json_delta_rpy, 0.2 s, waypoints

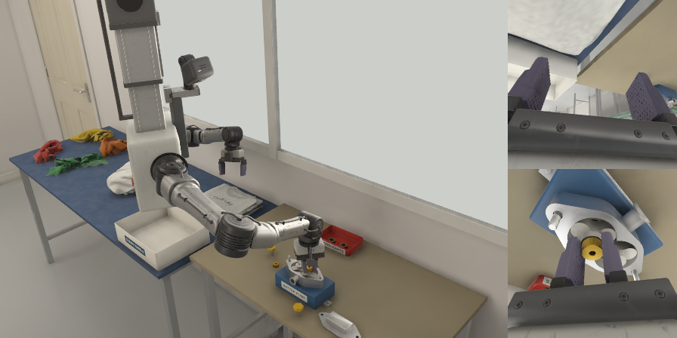R 451 -439 119, 0 0 -100, -99 12 0, 24. L 326 221 190, -13 -32 -94, 79 -61 9, 94. Base. Camera -3 -1705 1173, 19 87 -45, 97 -25 -6

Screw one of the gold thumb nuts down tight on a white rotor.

{"right": {"position": {"x": 0.1, "y": 0.0, "z": 0.0}, "rotation": {"roll": 0.0, "pitch": 0.0, "yaw": -28.5}, "grip": 0.14}, "left": {"position": {"x": -0.1, "y": -0.2, "z": 0.1}}}
